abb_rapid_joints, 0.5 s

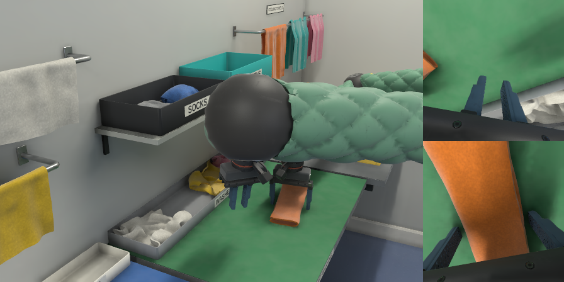R joints 74 39 -96 121 71 -83 165, 592 -65 12, 0 0 -100, 99 15 0, 103. L joints 109 52 -124 126 81 -61 34, 648 207 127, 15 -9 -98, 64 77 3, 24. Torso joints 651. Base. Camera 206 1148 684, 46 -82 -34, -88 -48 -1
T_ROB_R: MoveAbsJ [74.1,38.9,-95.6,121.1,70.6,-83.3,165.3], vmax, fine, tool0;
T_ROB_R: g_MoveTo 103.4;
T_ROB_L: MoveAbsJ [109.5,52.0,-123.6,125.6,81.4,-60.8,33.7], vmax, fine, tool0;
T_ROB_L: g_MoveTo 24.1;
Set_torso [651.4];
Set_base [0.0,0.0,0.0];

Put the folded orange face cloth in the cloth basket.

T_ROB_R: MoveAbsJ [73.9,38.9,-95.7,121.0,70.6,-83.3,165.3], vmax, fine, tool0;
T_ROB_R: g_MoveTo 95.3;
T_ROB_L: MoveAbsJ [109.5,51.9,-123.6,125.5,81.5,-60.8,33.6], vmax, fine, tool0;
